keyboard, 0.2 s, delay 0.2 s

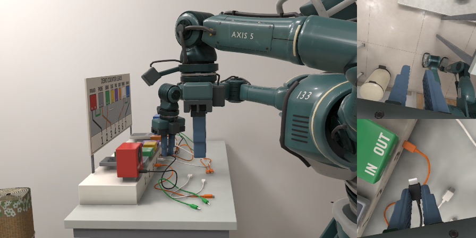R -47 300 1287, -7 99 10, 81 0 59, 16. L 34 151 662, 0 100 0, 9 0 100, 22. Base. Camera 392, 0 14 99, 100 3 0

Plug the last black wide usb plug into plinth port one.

R> a7 s26 q13 x16
